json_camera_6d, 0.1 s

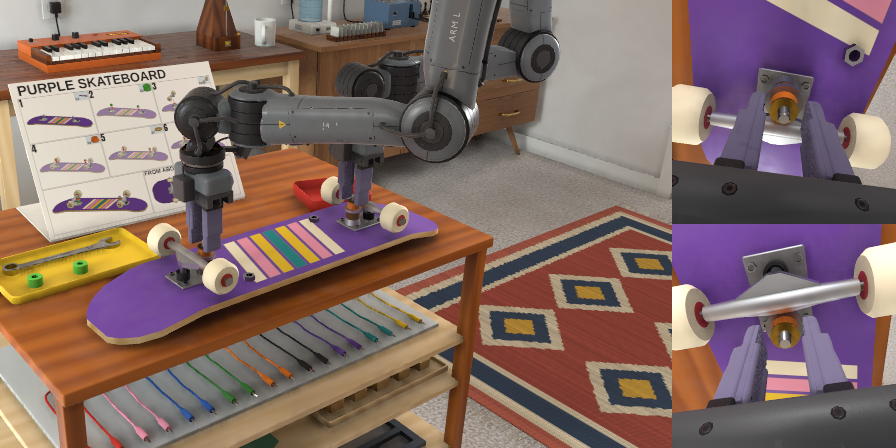R 33 -54 1533, -4 91 41, 67 33 -67, 32. L -211 24 1325, -4 91 41, 66 33 -67, 32. Base. Camera 1411, 4 -91 -40
{"right": {"position": [0.033, -0.054, 1.533], "rotation": [0.745, -0.240, 0.622, 0.665, 0.330, -0.669], "gripper": 0.032}, "left": {"position": [-0.211, 0.024, 1.325], "rotation": [0.746, -0.243, 0.620, 0.665, 0.330, -0.670], "gripper": 0.032}, "base": [0.000, 0.000, 0.000]}

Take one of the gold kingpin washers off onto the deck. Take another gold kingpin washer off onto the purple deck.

{"right": {"position": [0.034, -0.053, 1.533], "rotation": [0.745, -0.239, 0.623, 0.666, 0.331, -0.669], "gripper": 0.032}, "left": {"position": [-0.211, 0.026, 1.327], "rotation": [0.745, -0.242, 0.621, 0.665, 0.331, -0.669], "gripper": 0.032}, "base": [0.000, 0.000, 0.000]}
